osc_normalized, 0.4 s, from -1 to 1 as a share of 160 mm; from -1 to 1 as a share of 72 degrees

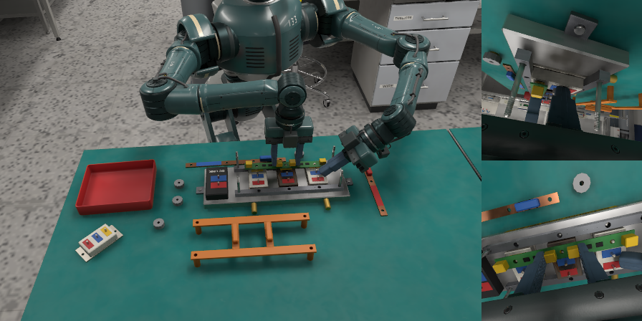R 454 -130 70, -2 -3 -100, 36 93 -3, 48. L 519 -53 57, -21 -75 -63, 96 -27 1, 0. Base. Camera 1143 -520 780, -69 27 -67, 40 92 -4

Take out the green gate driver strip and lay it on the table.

[0.000, 0.000, 0.026, 0.000, 0.000, 0.000, 0.29, 0.000, 0.000, 0.000, 0.000, 0.000, 0.000, 0.99, 0.000, 0.000, 0.000]
